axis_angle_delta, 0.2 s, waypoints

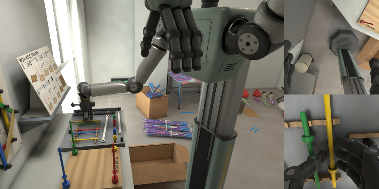R 462 -549 34, -1 1 -100, -32 -95 0, 13, tips 0 -16 145, 23 14 147, 0 15 147, -23 14 147. L 441 259 603, 0 0 -100, 0 -100 0, 126, tips 0 76 145, 23 -74 147, 0 -74 147, -23 -74 147. Base. Camera 657 570 670, -44 -81 -38, -88 47 2

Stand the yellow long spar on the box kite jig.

right position: 0.0 0.0 -0.1; rotation: -0.83 -0.55 -0.10 0.2; gripper: 1.3; thumb: 0.0 0.0 0.0; index: 0.0 0.0 0.0; middle: 0.0 0.1 0.0; ring: 0.0 0.1 0.0
left position: 0.0 0.0 0.0; rotation: -0.62 0.79 -0.01 0.1
base: 0.0 0.0 0.0
